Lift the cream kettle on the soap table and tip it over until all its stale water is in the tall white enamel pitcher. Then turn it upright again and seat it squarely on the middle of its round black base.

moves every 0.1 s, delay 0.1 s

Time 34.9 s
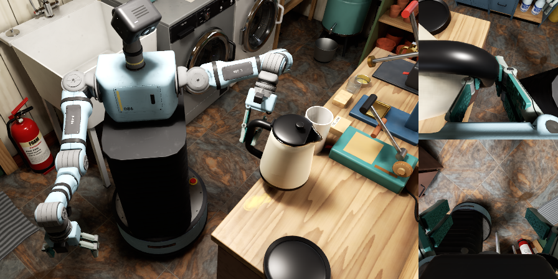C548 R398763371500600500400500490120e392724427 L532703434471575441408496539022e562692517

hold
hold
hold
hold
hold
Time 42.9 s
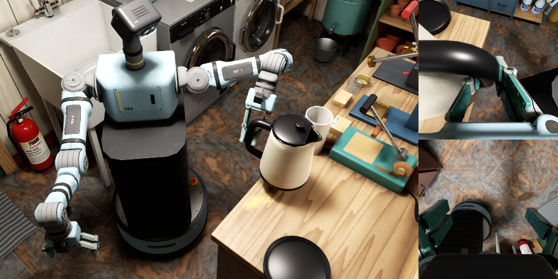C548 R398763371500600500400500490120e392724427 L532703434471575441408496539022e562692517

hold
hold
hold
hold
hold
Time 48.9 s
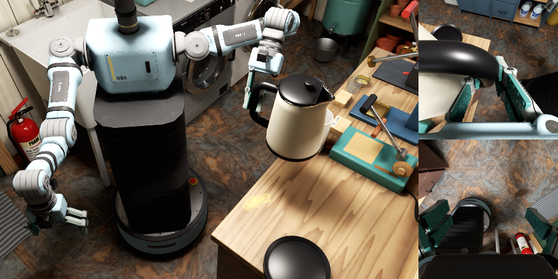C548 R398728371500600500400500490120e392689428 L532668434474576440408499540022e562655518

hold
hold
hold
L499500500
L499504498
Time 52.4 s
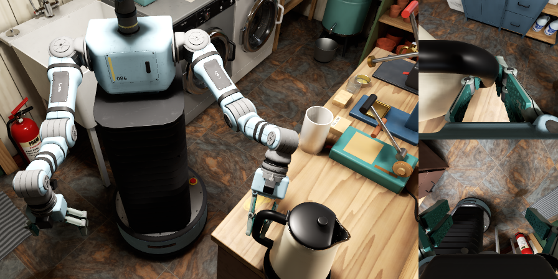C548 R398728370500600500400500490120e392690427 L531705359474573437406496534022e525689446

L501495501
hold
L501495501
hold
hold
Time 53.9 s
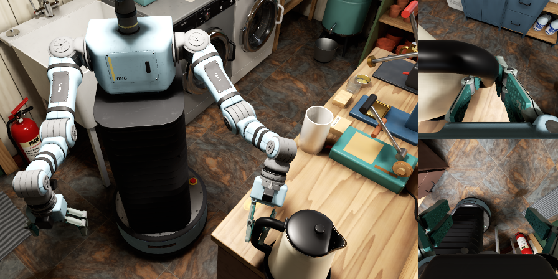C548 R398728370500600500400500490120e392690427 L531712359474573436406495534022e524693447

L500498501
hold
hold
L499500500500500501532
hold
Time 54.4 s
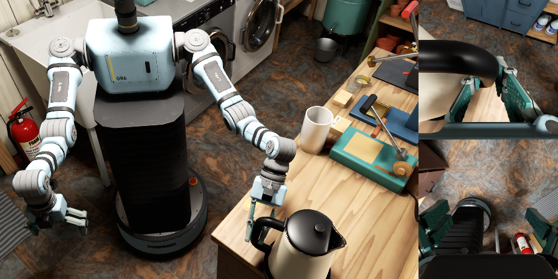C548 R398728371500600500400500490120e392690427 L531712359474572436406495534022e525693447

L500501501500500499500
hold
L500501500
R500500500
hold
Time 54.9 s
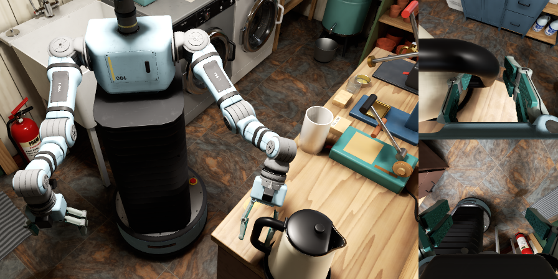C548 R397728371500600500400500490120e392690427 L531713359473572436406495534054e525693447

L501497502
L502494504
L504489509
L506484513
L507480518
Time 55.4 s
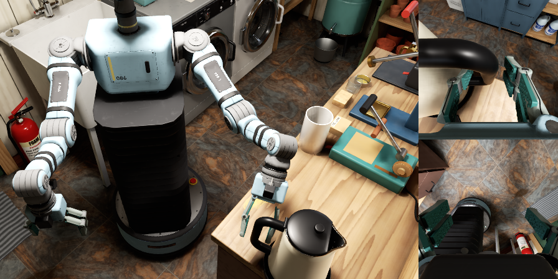C548 R397728371500600500400500490120e392689427 L532709362474572436406495533054e527694449

L509477523501500501500
L508476529502499501500
L506477532503499500500
L504483531503499499500
L502490526504499500500
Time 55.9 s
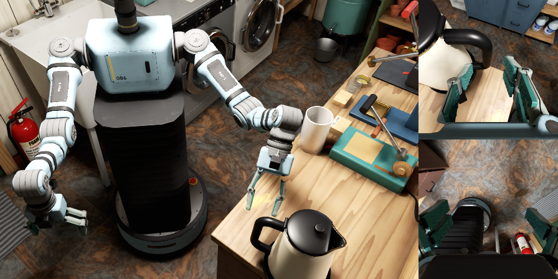C548 R397728371500600500400500490120e392689427 L536697376476574437405495531054e535695455

L500494519504500500500
L499497511
L500499505
L500500502501500500500
hold
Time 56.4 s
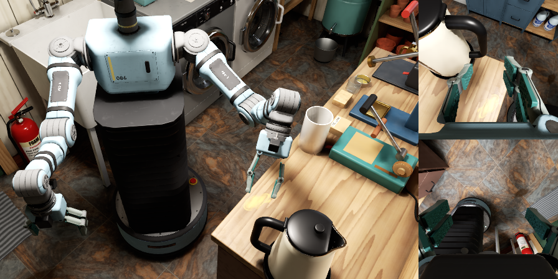C548 R397728371500600500400500490120e392690427 L536695383477576439405495530054e537695457

hold
hold
hold
L500501500
hold
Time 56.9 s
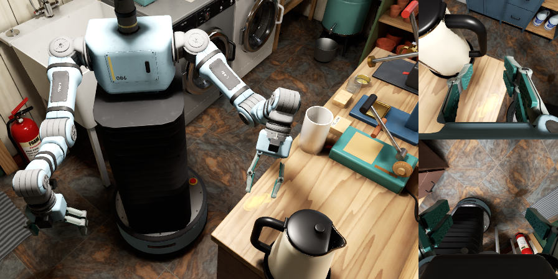C548 R397728371500600500400500490120e392690427 L536695383477576439405495530054e537695457

hold
hold
hold
hold
hold
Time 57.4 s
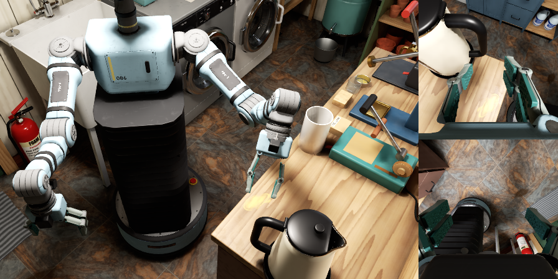C548 R397728371500600500400500490120e392690427 L536695383477576439405495530054e537695457

hold
hold
hold
hold
hold
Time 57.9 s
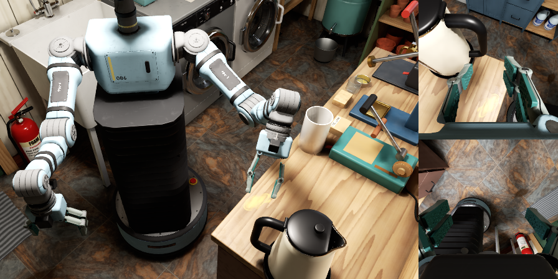C548 R397728371500600500400500490120e392690427 L536695383477576439405495530054e537695457

hold
hold
hold
hold
hold
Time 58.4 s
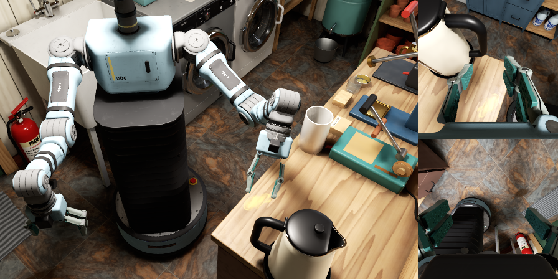C548 R397728371500600500400500490120e392690427 L536695383477576439405495530054e537695457

done
